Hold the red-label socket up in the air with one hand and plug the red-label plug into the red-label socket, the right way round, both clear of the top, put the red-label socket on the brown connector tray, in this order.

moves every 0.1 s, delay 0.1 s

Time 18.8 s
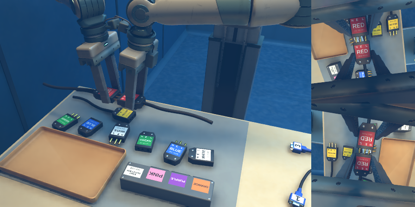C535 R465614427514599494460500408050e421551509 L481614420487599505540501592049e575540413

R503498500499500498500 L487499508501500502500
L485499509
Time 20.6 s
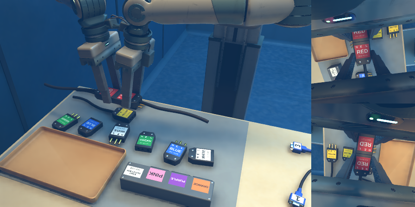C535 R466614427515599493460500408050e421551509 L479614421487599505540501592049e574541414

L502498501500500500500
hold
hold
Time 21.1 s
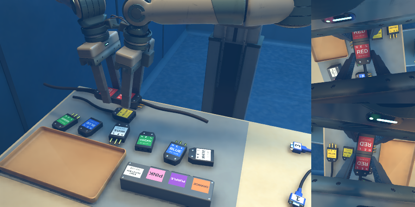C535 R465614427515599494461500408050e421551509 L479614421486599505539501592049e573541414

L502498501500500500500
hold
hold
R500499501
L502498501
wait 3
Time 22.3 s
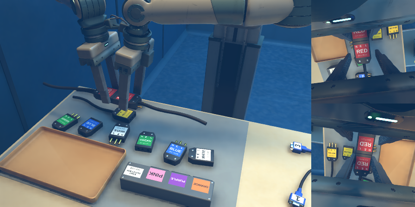C535 R465614427514599494460500408050e421551509 L479614422486599505539501592076e573541414

L502498500
L506494498499500499500
L512487495
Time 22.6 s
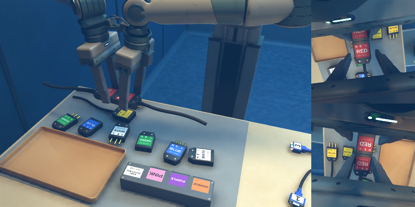C535 R465614427514599494460500408050e421551509 L479613421487599505539501592076e573540414

R501498500 L521476491
R500498498500499500500 L529465488
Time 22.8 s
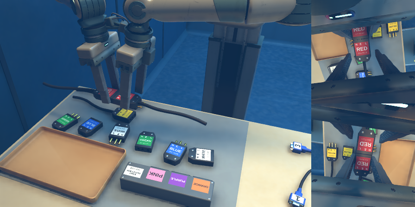C535 R465614427514599494460500408050e421551509 L482610420487599504539501592076e576538413

R494498491500495500500 L536457485
R487499481500490500500 L540455484
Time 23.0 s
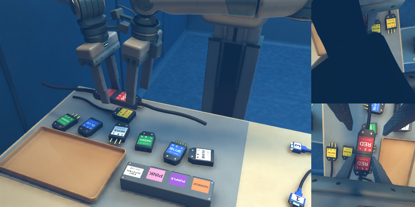C535 R464614426514599494462500408050e422551508 L487603418487599504539501592076e582534410

R476499468500484500500 L535462485
R468500457500478500500 L528473489
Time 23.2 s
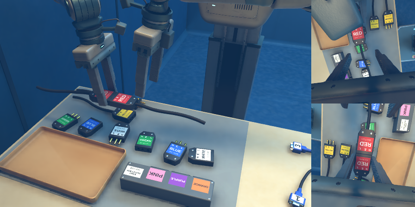C535 R461614421515599496470501405050e424551505 L494596415487599504539502592076e588530408

R463501452499476501500 L517485494
R462502451499476501500
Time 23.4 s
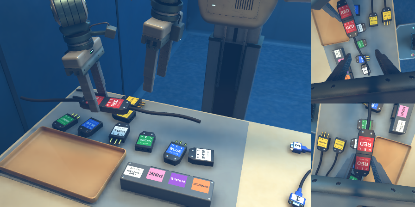C535 R453615411516599499488501401050e428551498 L498592413487599504539501592076e592528407

R465505455499477502500 L503497500
R469513461499480501500
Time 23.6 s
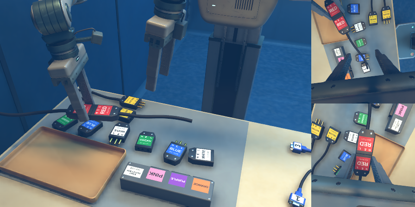C535 R448615404516599501498501400050e434551489 L498592413487599504539501592076e592528407

R475524468499483502500
R483539478499488502500
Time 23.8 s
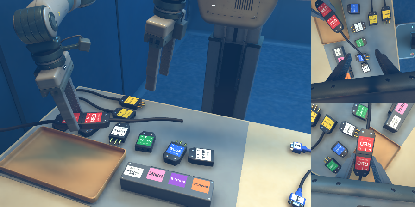C535 R442621397516599503511501401050e440551482 L498592413487599504539501592076e592528407

R490550487499493502500
R496553495
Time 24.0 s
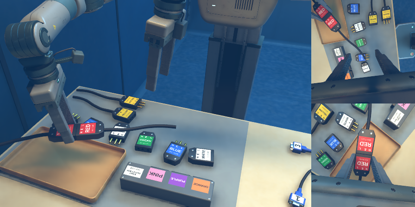C535 R441627395515599503515501401050e446555477 L498592413487599504539501592076e592528407

R499547499499499501500
R501535501
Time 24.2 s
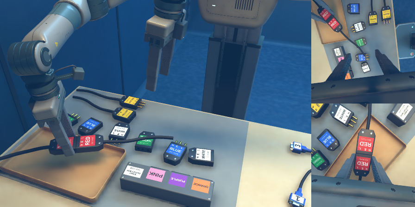C535 R440637394515599503516501401050e448560476 L498592413487599504539501592076e592528407

R501523502
R502512502
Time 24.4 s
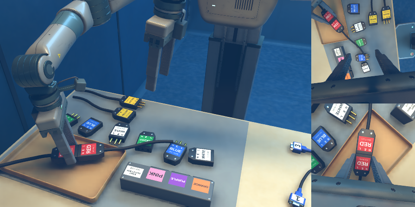C535 R440642394515599503516500401050e449562475 L498592413487599504539501592076e592528407

R502507502
hold
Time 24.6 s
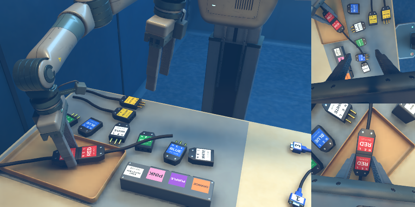C535 R440643394515599503516500401050e450563475 L498592413487599504539501592076e592528407

R501501501
R501500501
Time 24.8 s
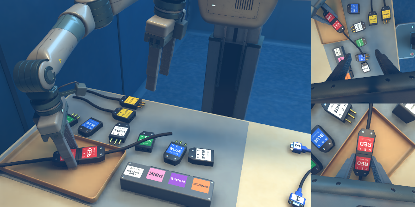C535 R440644394515599503516500401050e450563475 L498592413487599504539501592076e592528407

hold
hold
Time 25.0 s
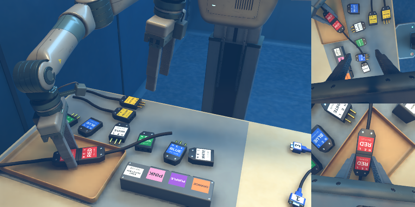C535 R440644394515599503516500401050e451563475 L498592413487599504539501592076e592528407

R502498502500500500500
hold
hold
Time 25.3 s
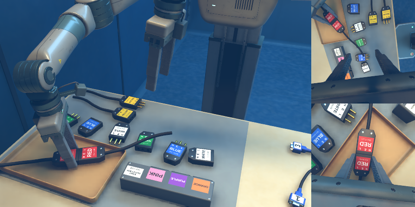C535 R440643394516599503516500401050e451563474 L498592413487599504539501592076e592528407

hold
hold
R502499502500500501520
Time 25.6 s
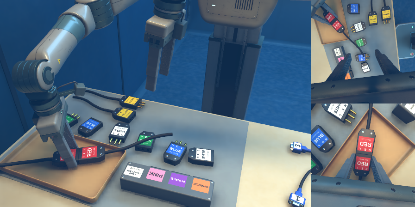C535 R440643394516599503516500401050e451563475 L498592413487599504539501592076e592528407

hold
hold
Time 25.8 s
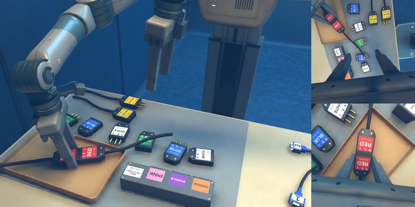C535 R440644394516599503516501401070e451563474 L498592413487599504539501592076e592528407

hold
R501496501
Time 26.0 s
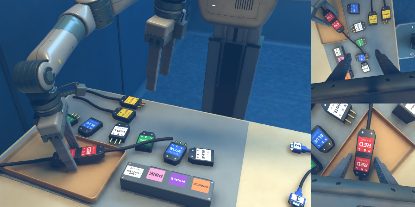C535 R440644394516599503516501401070e451563475 L498592413487599504539501592076e592528407

R501492501499500501500
R501483501
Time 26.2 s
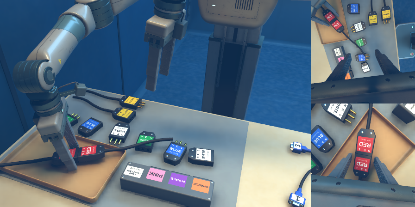C535 R440643394515599503516500401070e450563475 L498592413487599504539501592076e592528407

R501470502
R501459502
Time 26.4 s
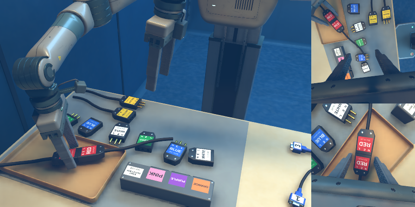C535 R440639394515599502516500401070e448561476 L498592413487599504539501592076e592528407

R501453502
R501455502
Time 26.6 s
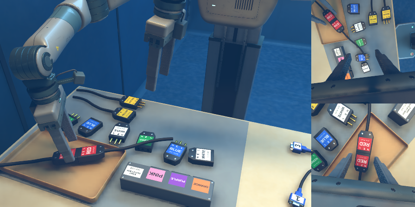C535 R440631394515599502516500401070e446557477 L498592413487599504539501592076e592528407

R502464501
R502476501
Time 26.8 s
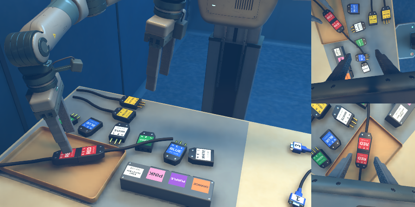C535 R440624394515599502516500401070e445553477 L498592413487599504539501592076e592528407

R502487501
hold
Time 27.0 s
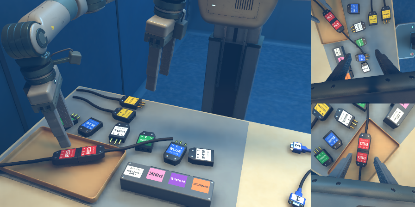C535 R440622394515599502516500401070e445552477 L498592413487599504539501592076e592528407

R502498502
hold
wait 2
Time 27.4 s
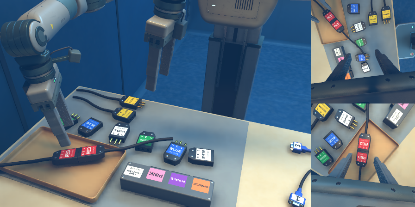C535 R440621394515599502516500401070e445552477 L498592413487599504539501592076e592528407

hold
R502499502
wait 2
R502498502500500501500
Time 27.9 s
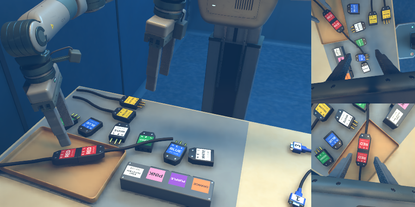C535 R440621394515599502516500401070e445552477 L498592413487599504539501592076e592528407

hold
hold
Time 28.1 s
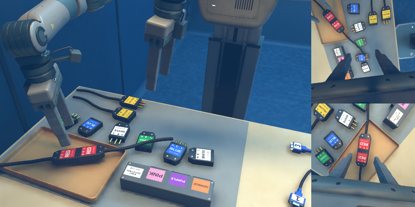C535 R440621394514599502516500401070e445552477 L498592413487599504539501592076e592528407

hold
hold
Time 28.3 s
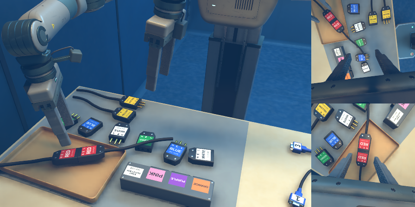C535 R440621394514599502516500401070e445552477 L498592413487599504539501592076e592528407

hold
hold
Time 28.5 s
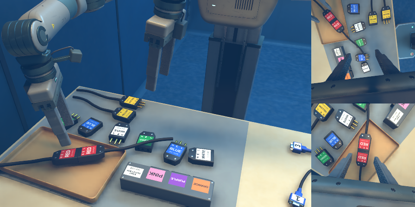C535 R440621394514599502516500401070e445552477 L498592413487599504539501592076e592528407

hold
hold
